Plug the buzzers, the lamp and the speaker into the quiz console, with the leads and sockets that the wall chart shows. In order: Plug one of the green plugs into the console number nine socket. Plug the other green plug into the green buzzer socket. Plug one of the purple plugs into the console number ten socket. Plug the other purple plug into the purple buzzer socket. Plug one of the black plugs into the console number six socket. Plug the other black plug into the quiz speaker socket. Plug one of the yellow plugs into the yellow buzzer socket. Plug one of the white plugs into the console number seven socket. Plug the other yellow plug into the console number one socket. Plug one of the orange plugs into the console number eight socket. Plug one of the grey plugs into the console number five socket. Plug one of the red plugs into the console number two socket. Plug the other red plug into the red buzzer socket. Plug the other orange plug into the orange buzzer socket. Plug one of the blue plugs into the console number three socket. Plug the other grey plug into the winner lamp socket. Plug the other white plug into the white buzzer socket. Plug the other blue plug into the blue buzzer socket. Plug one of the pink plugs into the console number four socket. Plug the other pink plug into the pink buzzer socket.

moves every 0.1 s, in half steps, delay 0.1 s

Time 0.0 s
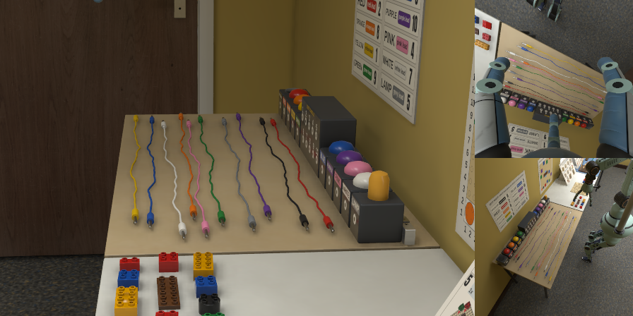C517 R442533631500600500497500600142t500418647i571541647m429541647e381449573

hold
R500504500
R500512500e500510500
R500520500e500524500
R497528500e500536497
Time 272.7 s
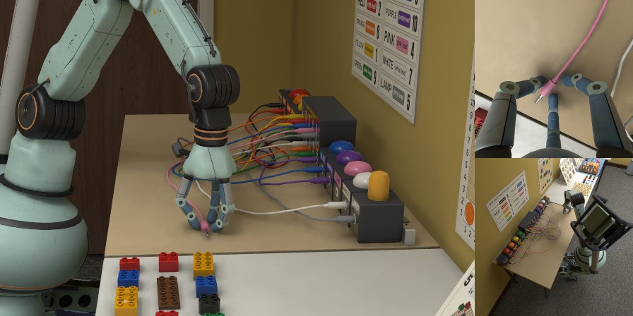C517 R494632587497600500597503524028t500479647i520511647m481510647e452527648

Rt500506500i495498500m505498500
Rt500506500i495498500m505498500
Rt500503500i495498500
Rt500502499i499500500m501499500
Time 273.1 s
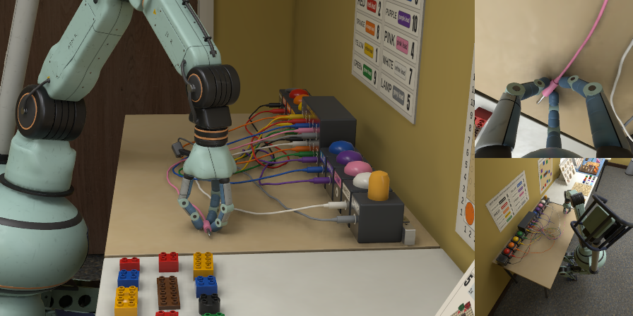C517 R494632587497600500597503524019t500484648i515509647m484509647e452527648

Rt500513493i485491491m515491491
Rt500525485i473484480m528484480
Rt500531479i466480470m534479470
R499506501i470479472m526480476
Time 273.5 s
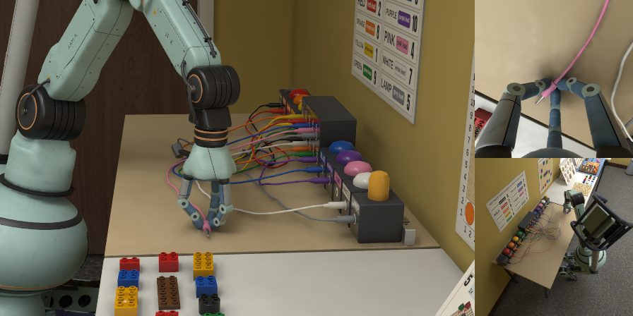C517 R494632587497600500597503524010t500486646i511508645m492508644e452527648

Rt500530479i472479474m520479480
Rt500529481i473478475m518479481
Rm518478481
hold
R501502501i471480473m523480476
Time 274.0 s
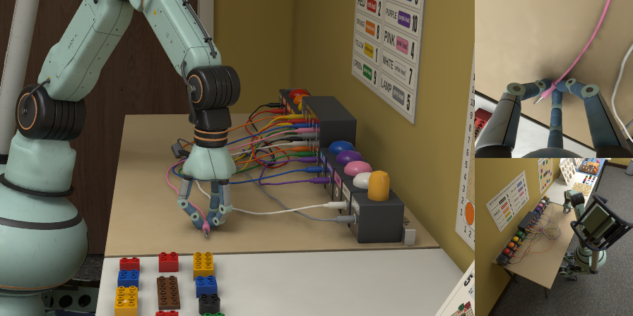C517 R494632587497600500597503524007t500487646i509508644m496508642e452527648

R507490504
R513476507500498500500
R517468512500488500500t500525485i476483480m518483483
R521466513501476499500t500521488i480485485m514485487
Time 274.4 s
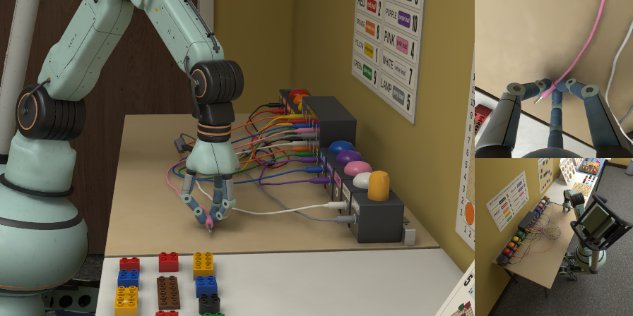C517 R495630587497600500597503525007t500487646i508508644m497508642e452527649

R524466513501468499500
R524468516503466500500i480485484
R526472519501464501500
R529474519500462500500
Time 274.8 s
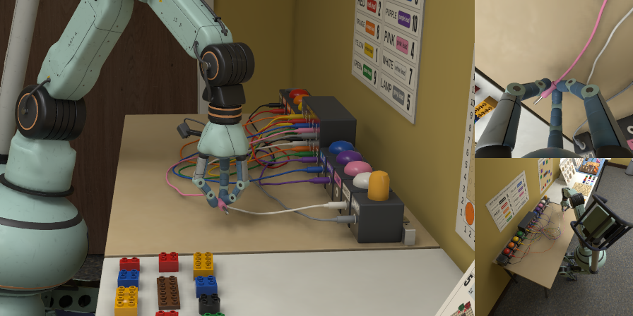C517 R501622591497600500588503548007t500486646i509508644m496508642e451525652

R532478522501462499500
R532482522503464500500
R535484525503462500500
R535488525501462499500
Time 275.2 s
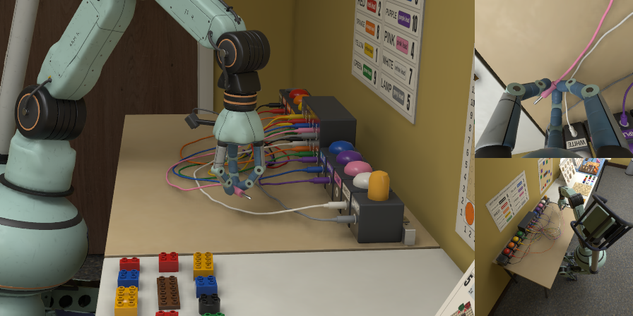C517 R508617596497600500571502571007t500486646i509508644m496508642e452526654

R535492525501464499500
R535494525501464499500
R535496525501462499500
R536496523501462499500
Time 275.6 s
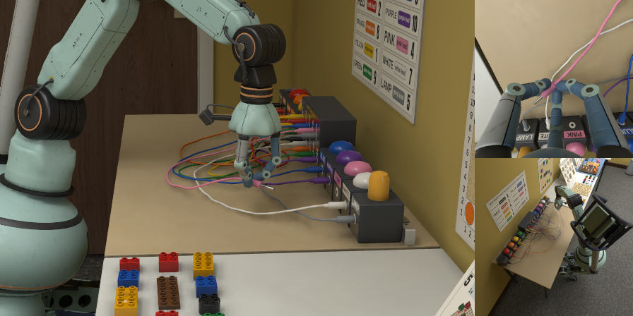C517 R514616601497600500551501586007t500486646i509508644m496508642e454526655

R536498523501464499500
R535500522500464500500
R536502523500462500500
R538506522501462499500
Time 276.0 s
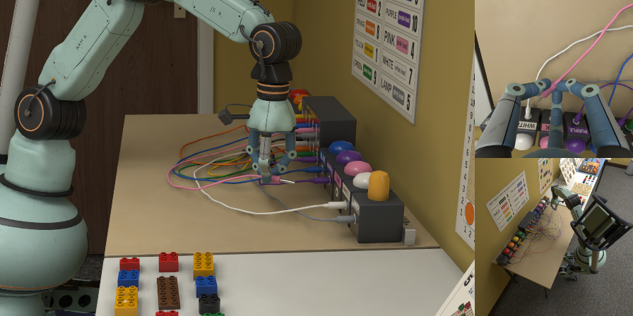C517 R523615606498600500522501598007t500486646i509508644m496508642e457528656

R538510519501462499500
R536512515501464499500
R536516515501464499500
R535520514500464500500
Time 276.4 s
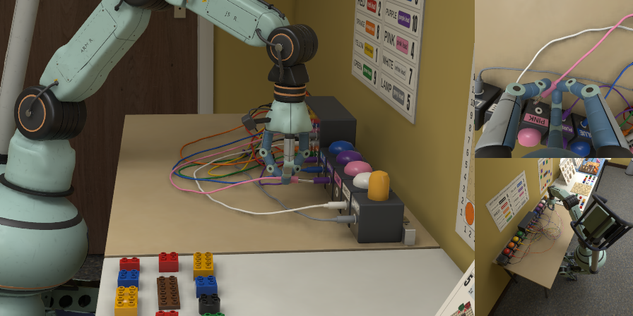C517 R531617610498600500494500600007t500486646i509508644m496508642e461532656

R531520512500468500500
R528520509501474499500
R524518508501486499500
R520516506
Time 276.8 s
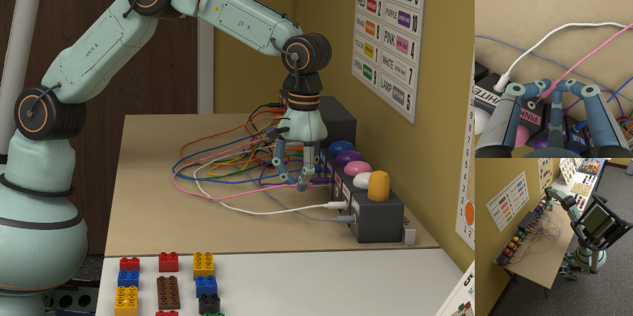C517 R538622613498600500472499596007t500486646i509508644m496508642e466536655

R511510503
hold
hold
hold
R506504500499500499500
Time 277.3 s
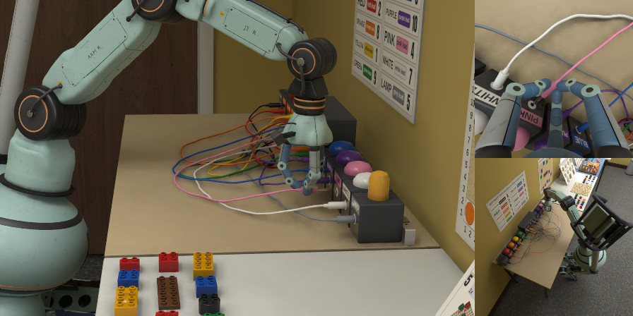C517 R540623613498600500472499596007t500486646i509508644m496508642e468538654

R513508502
R516506502499498499500
R516502502
R510500502
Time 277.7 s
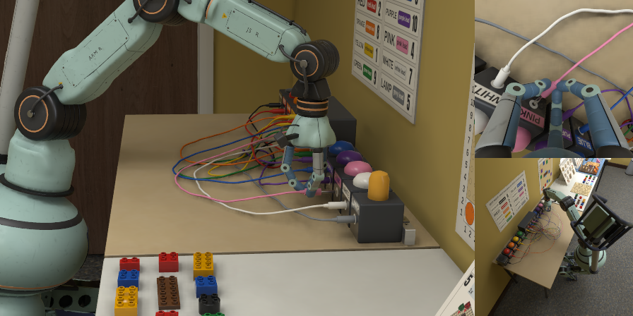C517 R542624614499600500471500596007t500486646i509508644m496508642e469539654

hold
hold
hold
R508500500
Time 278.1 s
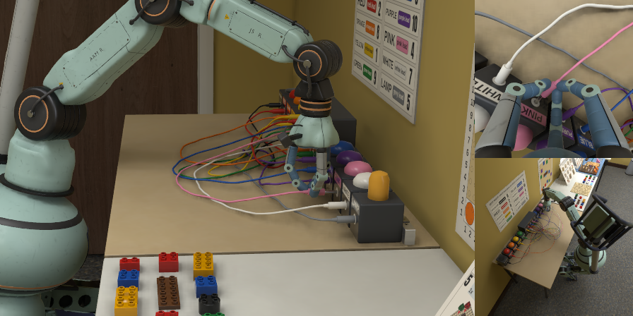C517 R543625614499600500471500596007t500486646i509508644m496508642e470540654

R516500502
R518500502502500496500
R518498502502500490500t500523486i478483482m516485486
R517500500502500482500t500526484i475482478m518483483
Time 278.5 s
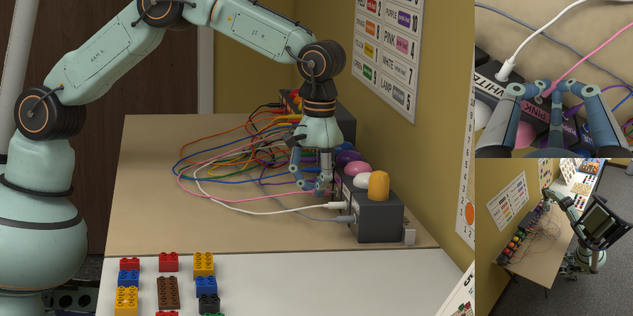C517 R546625614501600500471500596008t500486646i509508644m497509642e471541654

R516500502501500475500t500529481i472480474m521481479
R517498503502500470500t500530480i470479472m522480477
R520498503502500470500t500529480
R518498502502500476500i470480473m522480476
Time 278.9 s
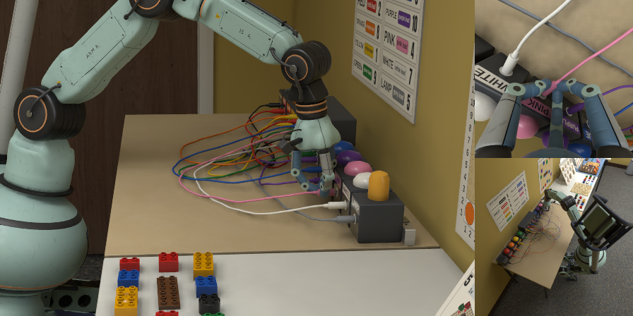C517 R548625614516599501471503596007t500487646i509509644m498509642e467537655

R516496502502500482500
R506498500500500489500
R499498499
R499498499
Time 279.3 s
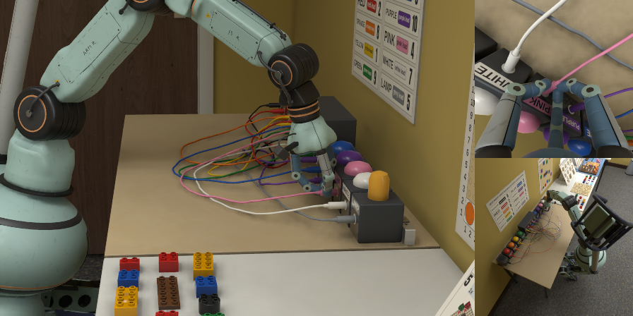C517 R550625614528596502472506596007t500487646i509509644m498509642e464534656

R500498500
hold
hold
R500498500500500497500t500524484i475482479m519485481
R497498500502500496500t500502496i496494495m499497497
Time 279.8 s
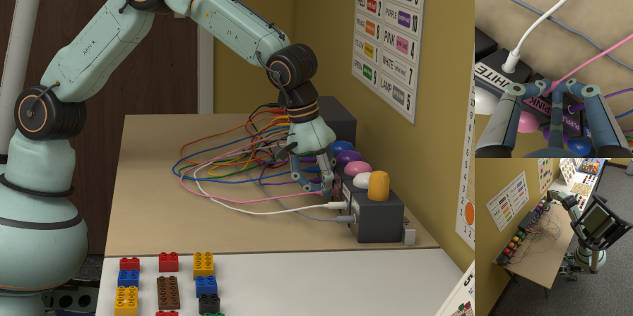C517 R549625614528596502472506596007t500487646i509509643m498509642e464533656

R496498501500500494500t500475501i523510503m472513504
R496498501499500493500t500468501i534516503m464517505
R493500501500500492500t500467502i537518503m464515505
R494498503502500493500i521511501m471513502
